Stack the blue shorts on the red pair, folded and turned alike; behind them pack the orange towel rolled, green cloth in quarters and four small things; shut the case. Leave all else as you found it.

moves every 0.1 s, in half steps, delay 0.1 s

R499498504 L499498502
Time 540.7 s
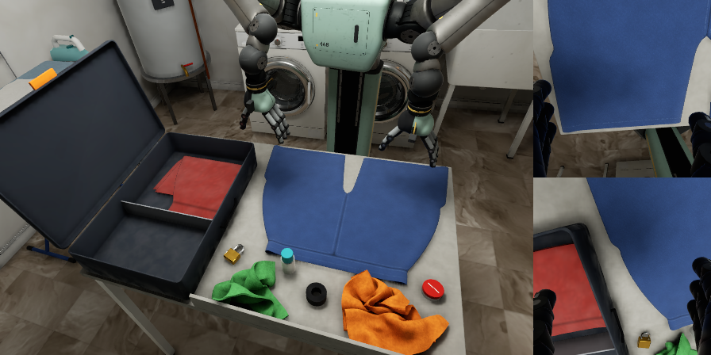C544 R479654464500600500589499454126t500425645i523574647m500574647r477574647e458565535 L586670442499600500411500545126t500576645i523426647m500426647r477426647e644561478

R489492521
R473482546
R461476566
R457474573
R458474571
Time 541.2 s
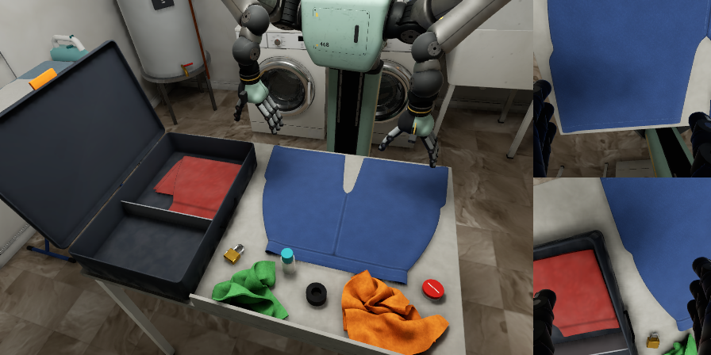C544 R473651473500600499589500454126t500425645i523574647m500574647r477574647e451562543 L586670442499600500411499545126t500576645i523426647m500426647r477426647e644561478

R460474568
R460474568e471486563
R460474568
R458474571
R460474568e484484568
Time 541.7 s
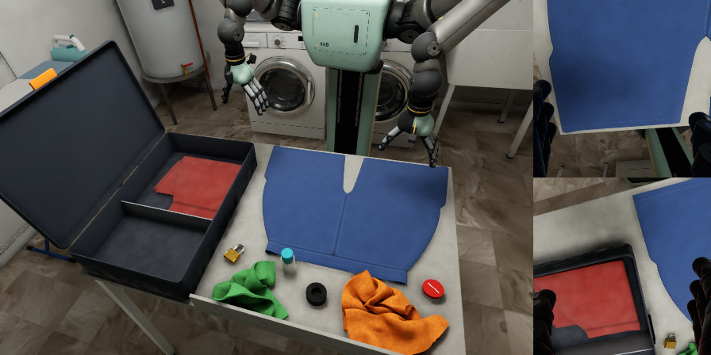C544 R462644491500600499589499454126t500425645i523574647m500574647r477574647e441559561 L586670442499600500411499545126t500576645i523426647m500426647r477426647e644561478

R458474569e493478570
R462474568e490490567
R462474568e484502566
R460476568502500500500e485506562 L500498502
R470482551e491504544
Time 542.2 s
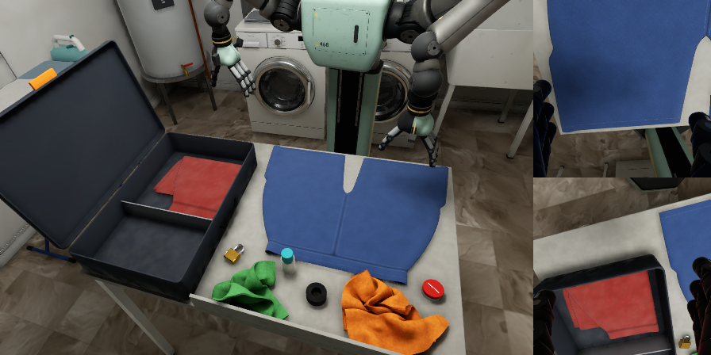C544 R451637509500600499589499454126t500425645i523574647m500574647r477574647e437557581 L586670443499600500411499545126t500576645i523426647m500426647r477426647e644561478

hold
hold
R502498500
hold
B501499503
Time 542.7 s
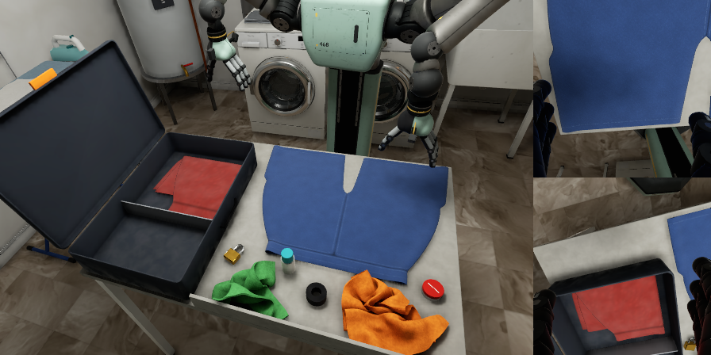C544 R448636514500600500589500455126t500425645i523574647m500574647r477574647e435558588 L586670442499600500411499545126t500576645i523426647m500426647r477426647e644561478

B503497511
B506494522
B509491532
B513489542
B516486552
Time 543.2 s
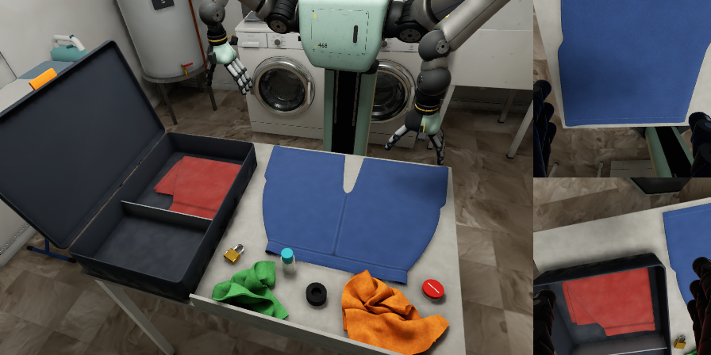C544 R450636504500600500592500461126t500425645i523574647m500574647r477574647e432558579 L593670443499600500408500538126t500576645i523426647m500426647r477426647e646561481

B518484560
B519483567
B521482572
B523481577
B523480578
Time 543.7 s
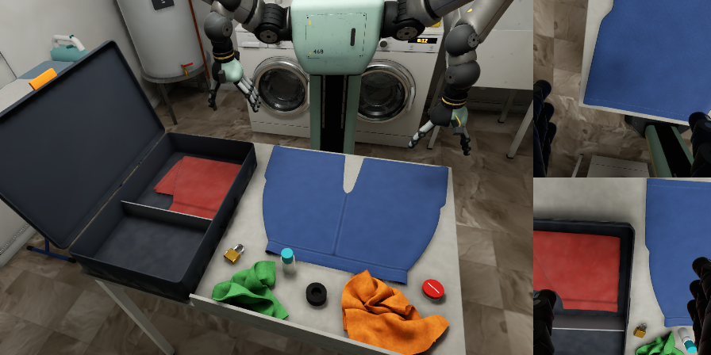C544 R459636473500600500599500485126t500425645i523574647m500574647r477574647e424558543 L613670449499600500401500515126t500576645i523426647m500426647r477426647e656561498

B524480580
B524479580
B523480577
B522481574
B520483567
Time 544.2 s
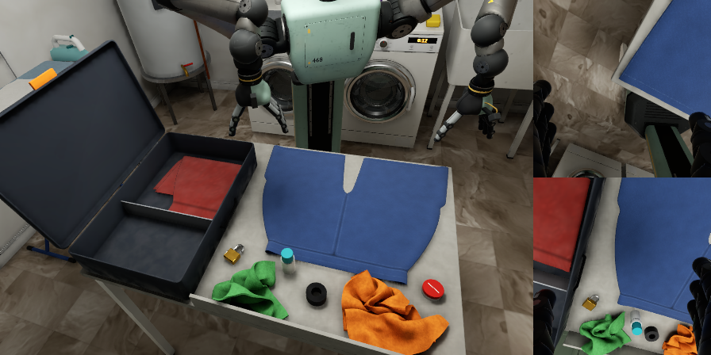C544 R480636439500600500599500514126t500425645i523574647m500574647r477574647e427558496 L634670461500600500401500485126t500576645i523426647m500426647r477426647e661561521

B518484562
B516486555
B513488545
B510491534
B507494525
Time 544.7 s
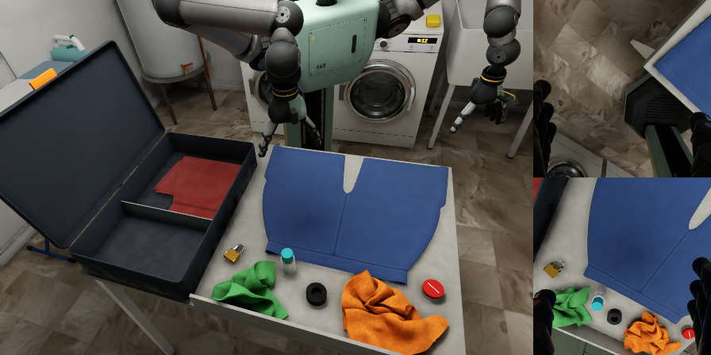C544 R501636421500600500594500534126t500425645i523574647m500574647r477574647e437557463 L647670473500600499406499466126t500576645i523426647m500426647r477426647e661561538

B504497514
hold
hold
hold
hold
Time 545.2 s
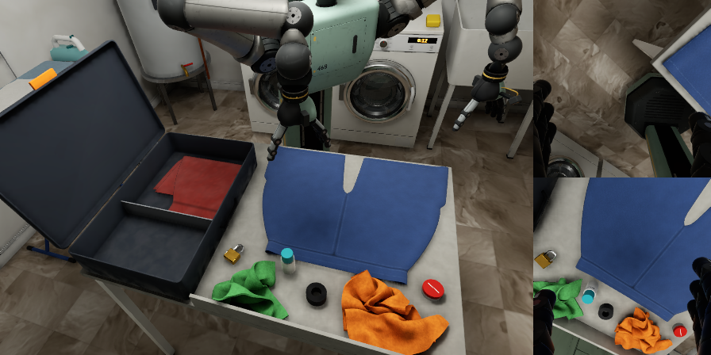C544 R505636418500600500593500537126t500425645i523574647m500574647r477574647e441558457 L649670476500600499407499462126t500576645i523426647m500426647r477426647e661561542

R500500500
hold
hold
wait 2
L501498504
L505496505498498500500
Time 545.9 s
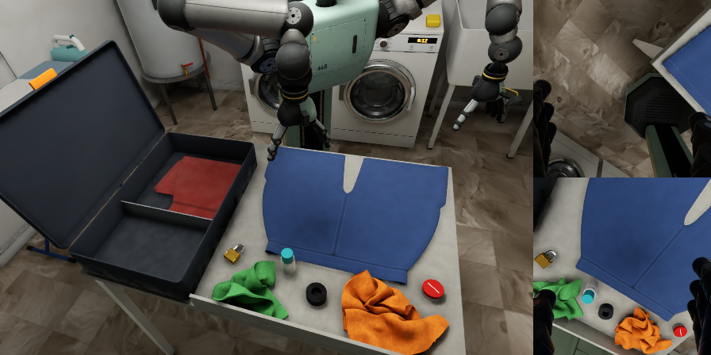C544 R505636418500600500593500537126t500425645i523574647m500574647r477574647e441558457 L649670475500600499407500462126t500576645i523426647m500426647r477426647e660561542

L510494508498496500500
L515494511498496500500
L518494512496494501500
L522492513494492501500e505502528
L525492516495492503500e504500532
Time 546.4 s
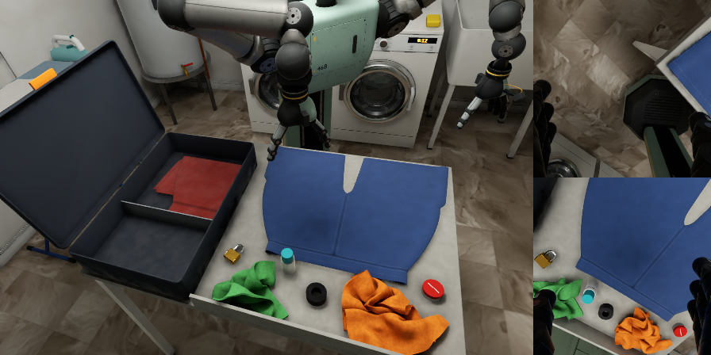C544 R505636418500600500593500537126t500425645i523574647m500574647r477574647e441558457 L653669477499600497409498459126t500576645i523426647m500426647r477426647e662562546

L526492520495492503500e505504536
L526492522493490504500e509510543
L527494524491490504500e510516547
L527498524491490506500e511520549
L525500525490488509500e509524551
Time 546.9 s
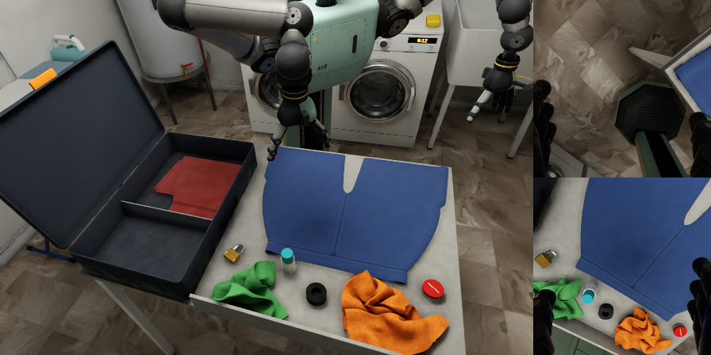C544 R505636418500600500593500537126t500425645i523574647m500574647r477574647e441557456 L660667482496599491413492452126t500576645i523426647m500426647r477426647e664564558

L519502524490490509500
L514506523490490511500
L509512520489490513500
L503516518487492514500e511544549
L495520514486494516500e510550545
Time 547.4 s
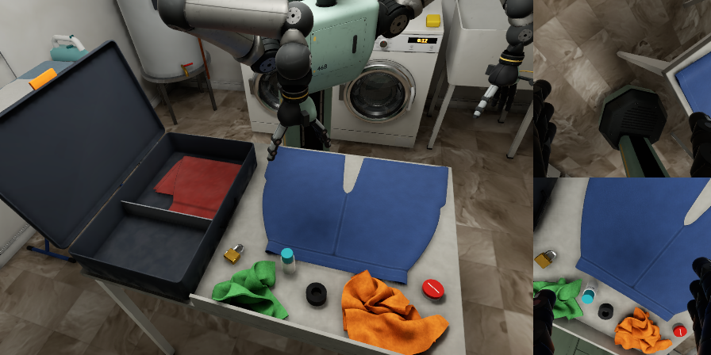C544 R505636418500600500593500537126t500425645i523574647m500574647r477574647e441558457 L665669487487597480419478445126t500576645i523426647m500426647r477426647e667574573

L485522506486496516500e512560540
L477526498486498518500e514568531
L471526493486500518500e514572521
L468528490488502518500e514574515
L466530488489502515500e512574505
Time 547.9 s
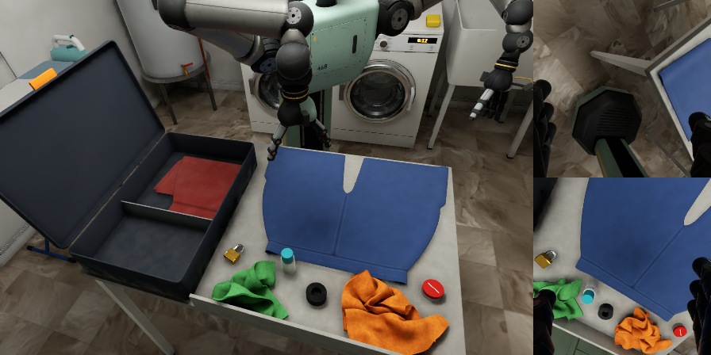C544 R505636418500600500593500537126t500425645i523574647m500574647r477574647e441558456 L661675488472590467426458447126t500576645i523426647m500426647r477426647e670590584

L463534485491502515500e510570499
L455532477491506515500e511574487
L449530472493508514500e512572476
L442528466493510514500
L435526465495514512500e512564460
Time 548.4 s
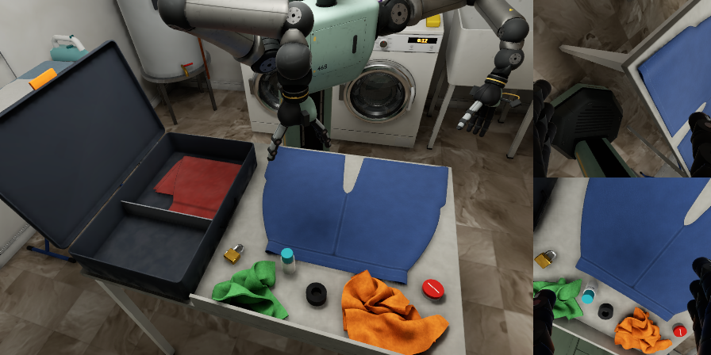C544 R505636418500600500593500537126t500425645i523574647m500574647r477574647e441557456 L650684482458583462431444454126t500576645i523426647m500426647r477426647e674609583

L430522462494518510500e514556449
L427516459496520507500e510548442
L423514458495522505500e510540433
L424510462496524501500e508528428
L429508467498526499500e505522424
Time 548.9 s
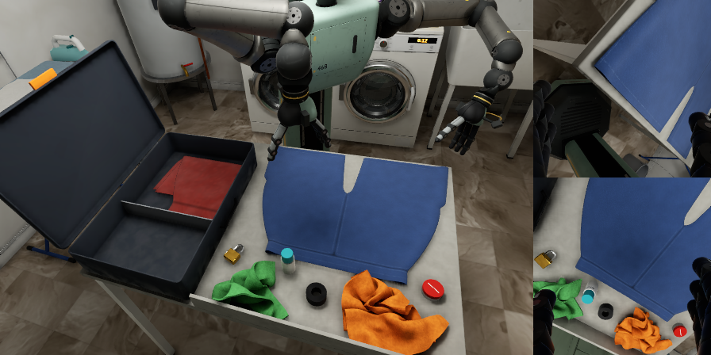C544 R505636418500600500593500537126t500425645i523574647m500574647r477574647e441557456 L631690471445577466430436468126t500576645i523426647m500426647r477426647e676623570

L434506469497526497500e503510425
L437504473499526494500e502500419
L445502477499526490500e499490418
L452504481499526488500e497484422
L459502484498526484500e494474421
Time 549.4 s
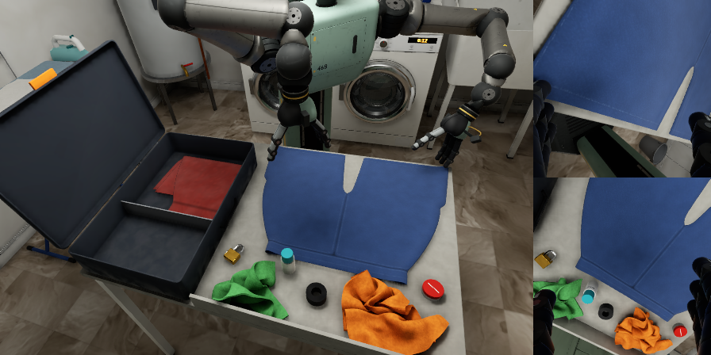C544 R505636418500600500593500537126t500425645i523574647m500574647r477574647e441558456 L614692463442579479422439487126t500576645i523426647m500426647r477426647e677624549

L470502487499526482500e491468424
L479502489501524481500e486458431
L490502492501522479500e487456435
L499500494500520477500e487454441
L507500494500518477500e483454449
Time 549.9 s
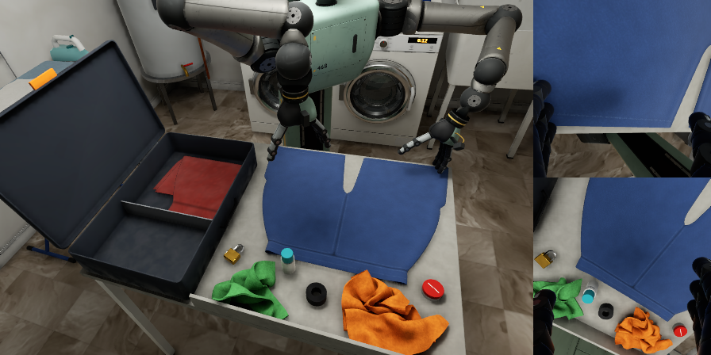C544 R505636418500600500593500537126t500425645i523574647m500574647r477574647e441557456 L607693459452588492412453507126t500576645i523426647m500426647r477426647e674615531

L513496493500518477500e479446450
L519496495500516475500e478448456
L524492496500514475500e478448462
L528492497500512477500e480450470
L532490496500510477500e478452473
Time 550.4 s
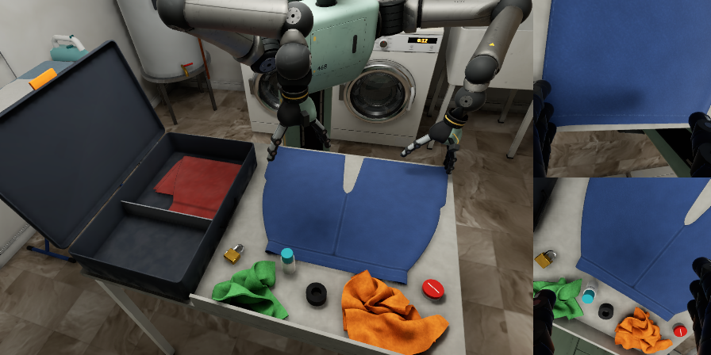C544 R505636418500600500593500537126t500425645i523574647m500574647r477574647e441557457 L611693458472596498406473521126t500576645i523426647m500426647r477426647e670601519

L532488496501508479500e477458473
L532488496501506481500e478458479
L530488496500506484500e479460483
L529486499500506484500e482468486
L525486500500504485500e484474488
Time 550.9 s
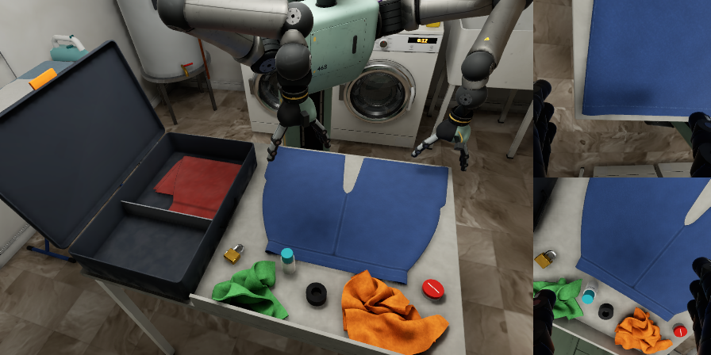C544 R505636418500600500593500537126t500425645i523574647m500574647r477574647e441558457 L620691456490599500405490528126t500576645i523426647m500426647r477426647e664589514

L520490499499502488500e487478491
L516492500500502492500e487480491
L513494501500502494500e492488494
L506494500
hold
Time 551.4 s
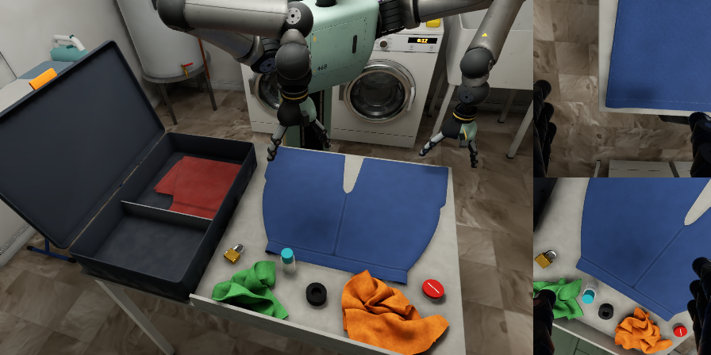C544 R505636418500600500593500537126t500425645i523574647m500574647r477574647e441557457 L626688455499600500405499531126t500576645i523426647m500426647r477426647e661584513

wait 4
L499498504
hold
hold
hold
L496498501 B500500501
L489498499500502500500 B502502504
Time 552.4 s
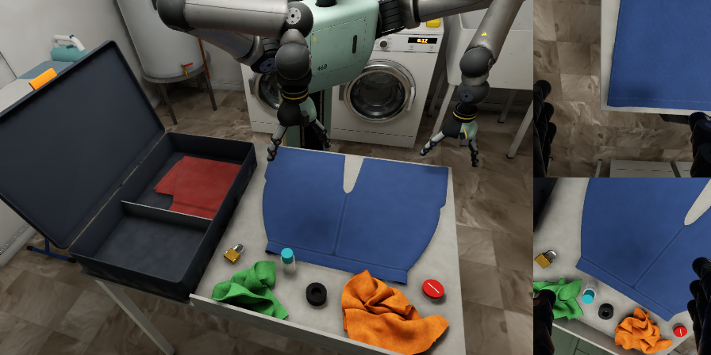C544 R505636418500600500593500537126t500425645i523574647m500574647r477574647e441557457 L626688456500600500405500531126t500576645i523426647m500426647r477426647e661583513

L480498495500504500500 B504504508
L473500491500504500500 B505505512
L465500486500506500500 B506507516
L457498486500508500500 B507508519
L455500487500508500500 B508508520
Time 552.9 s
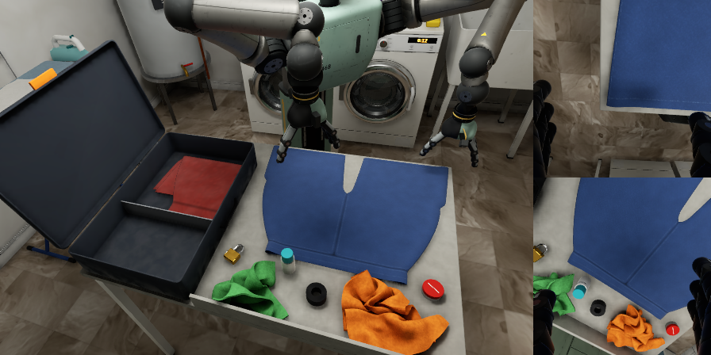C544 R512636416500600500591499541126t500425645i523574647m500574647r477574647e447557452 L626688456500600500405500531126t500576645i523426647m500426647r477426647e662583512

L453500487500508500500 B508508520
L455498487500508500500 B508508519
L462498489498506500500 B507507516
L469498491498504500500 B506506514
L478498495500504500500 B504504510
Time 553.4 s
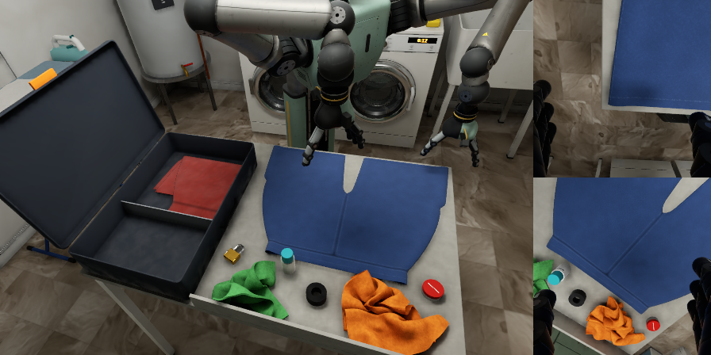C544 R527636413500600500588500547126t500425645i523574647m500574647r477574647e460557445 L626688456500600500405500531126t500576645i523426647m500426647r477426647e665583510

L487498499
hold
L496498501
hold
hold
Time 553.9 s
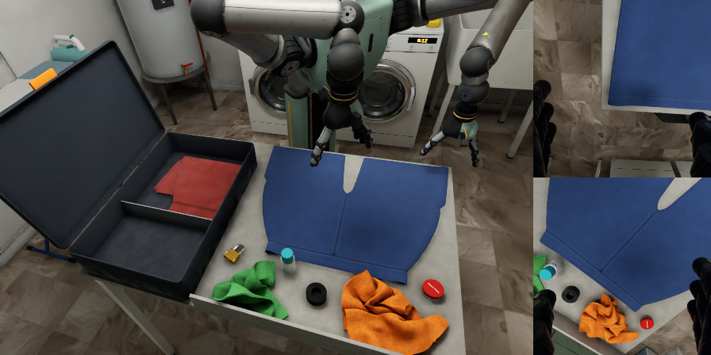C544 R531636413500600500587500549126t500425645i523574647m500574647r477574647e463557443 L626688456500600500405500531126t500576645i523426647m500426647r477426647e665583510

R504500499
R513504486500504500500t500504500i500496500m500496500r500496500 Lt500496500i500504500m500504500r500504500
R522510474500510500500t500507500i500493500m500493500r500493500 L499498502t500493500i500508500m500508500r500508500
R526516466500512500500t500510500i500490500m500490500r500490500 Lt500490500i500510500m500510500r500510500
R528518466498512500500t500510500i500490500m500490500r500490500 Lt500489500i500510500m500510500r500510500
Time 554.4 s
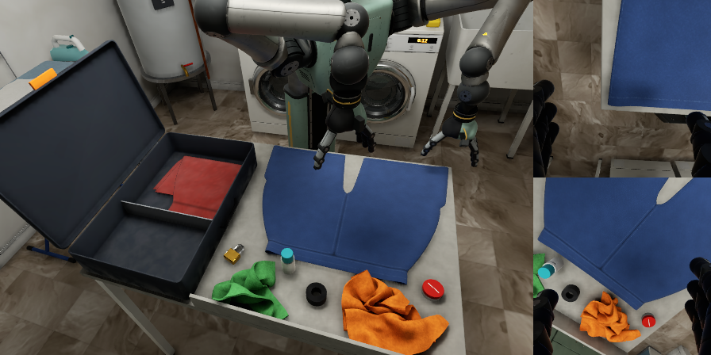C544 R533637409500600501589499545124t500428645i523570647m500570647r477570647e466558441 L626688456500600500405500531124t500572645i523430647m500430647r477430647e665583510

R528518466498512500500t500509500i500490500m500490500r500490500 Lt500491500i500510500m500510500r500510500
R528518466498512500500t500507500i500490500m500490500r500490500 L499500502t500492500i500511500m500511500r500511500
R527518468500512500500t500506499i500489499m500489499r500489499 Lt500494500i500511500m500511500r500511500
R525520469500512498500t500506499i500489499m500489499r500489499e539506484 Lt500494500i500511500m500511500r500511500
R524522467498514499500t500507500i500489500m500489500r500489500 Lt500493500i500511500m500511500r500511500
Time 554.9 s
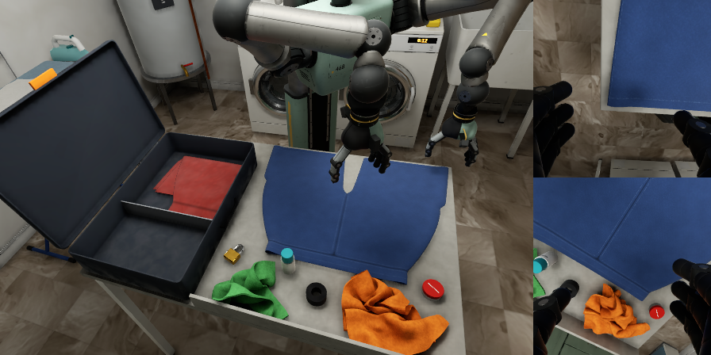C544 R541642399500600501594500535096t500440646i523554647m500554647r477554647e476559435 L626688456500600500405500531095t500559646i523446647m500446647r477446647e665583510

R525524469498514500500t500508499i500489500m500489500r500489500 L499500502t500492499i500511500m500511500r500511500
R525524471500512500500t500509499i500489500m500489500r500489500 Lt500491499i500511500m500511500r500511500
R527526468500512498500t500510500i500488500m500488500r500488500 L500502502t500491500i500512500m500512500r500512500
R525526469498514499500t500510500i500488500m500488500r500488500 Lt500490500i500512500m500512500r500512500
R522528472498514500500t500510500i500494500m500494500r500494500 L499500502t500490500i500505500m500505500r500505500
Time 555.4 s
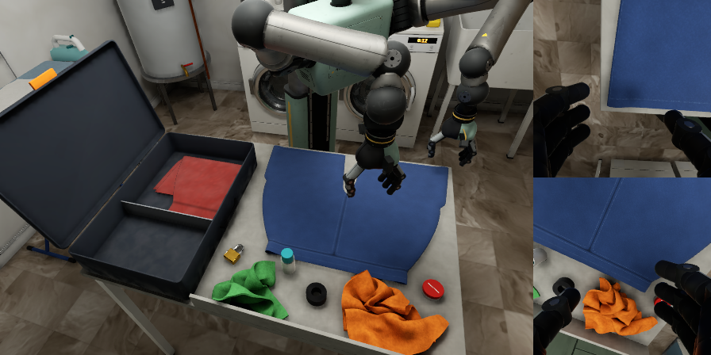C544 R548650390500600501597499523069t500451645i523538646m500538646r477538646e486563431 L626689456500600500405500531069t500549645i523463647m500463647r477463647e665583510

R522528472498514500500t500510500i500495500m500495500r500495500 L499500502t500490500i500505500m500505500r500505500
R522530472498514500500t500510500i500496500m500496500r500496500 L499502502t500490500i500504500m500504500r500504500
R522532474500514500500t500511500i500497500m500497500r500497500 L499504502t500489500
R523534476500514500500t500503500i500498500m500498500r500498500 Lt500497499i500503499m500503499r500503499
R521534476498514499500t500511498i500493499m500493499r500493499 L500502502t500489497i500506498m500506498r500506498
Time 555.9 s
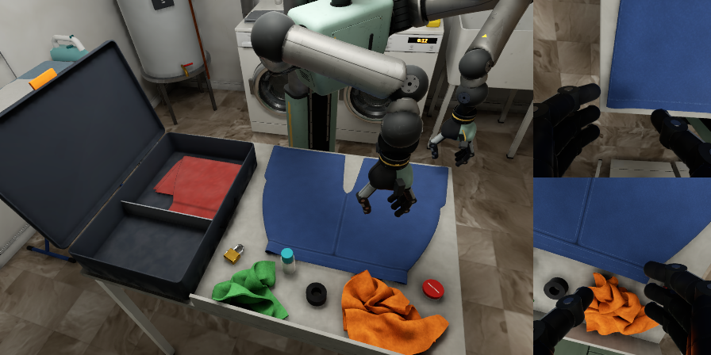C544 R554658382500600501600500510047t500464645i523529646m500529646r477529646e496569426 L626689456500600500405500531047t500536645i523471647m500471647r477471647e665584509

R519534477498514499500t500502500i500499500m500499500r500499500 L499502502t500498500i500500499m500500499r500500499
R517534479500514500500t500503500i500499500m500499500r500499500 L499502502t500497500i500501500m500501500r500501500
R517536479500514500500i500503501m500503501r500503501 L499502502i500497501m500497501r500497501
R517538479498516500500 L500504502
R516540481498516500500i500502500m500502500r500502500 L500504502
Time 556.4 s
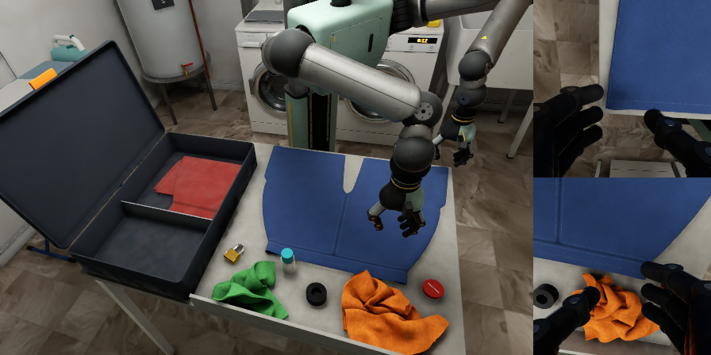C544 R560668375500600501600500496039t500470645i523526646m500526646r477526646e505576423 L626690456500600500405500531039t500530644i523474646m500474646r477474646e665584509

R516542483498516499500 L498504500
R514542484498516499500 L499506502
R513544486500512500500 L499508502
R511544487500510500500 L500512502
R510544489498510500500 L500516502
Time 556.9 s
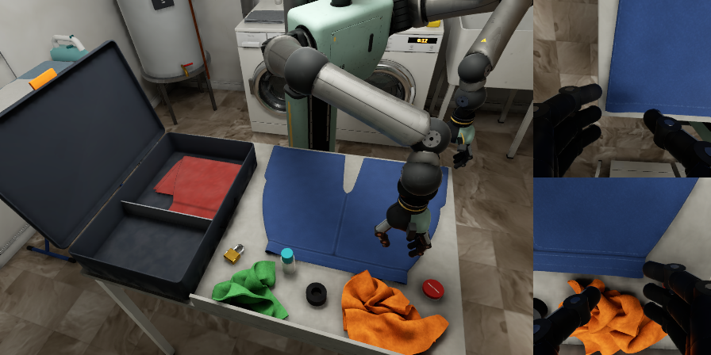C544 R564680369500600500598500482041t500470645i523528647m500528647r477528647e512586420 L626692456500600500405500531040t500530644i523472646m500472646r477472646e665585508

R510544491498510499500e523548492 L499516502
R508544492500510498500e521554493 L499518502
R504548493500510500500 L499520502
R505546495498508500500 L499522502
R506542499498508500500 L499520502
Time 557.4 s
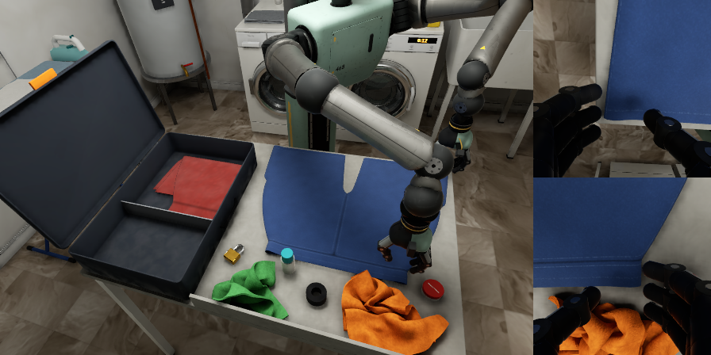C544 R566693366500600500596500473041t500470645i523528647m500528647r477528647e517597418 L626698456500600500405500531040t500530644i523472646m500472646r477472646e665589507

R502526500 L500512502
hold
R499498502
hold
L499498502
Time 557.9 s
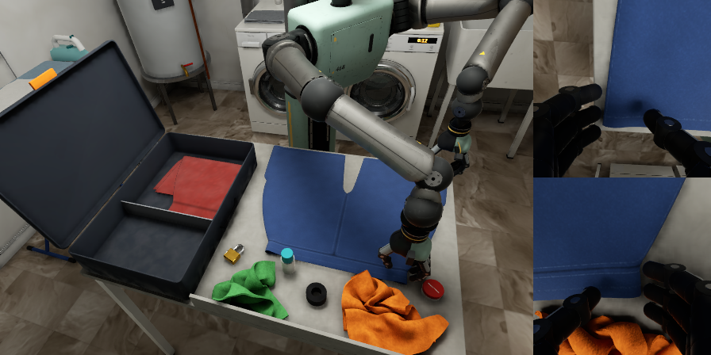C544 R567699365499600500595500469041t500470645i523528647m500528647r477528647e519602418 L626701456500600500405500531040t500530644i523472646m500472646r477472646e665591506

hold
R499496504 L499498502500502500500
hold
hold
hold
R499504502 L500504500
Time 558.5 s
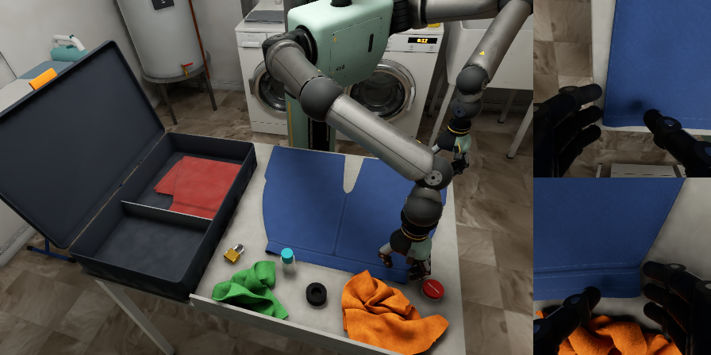C544 R567699365500600500595500469041t500470645i523528647m500528647r477528647e519602418 L626700456500600500405500531040t500530644i523472646m500472646r477472646e665590506

R499510502 L500510500
R499514502 L499512502
R499514502 L499512502
R499514502 L500512502
R500514502 L500512502
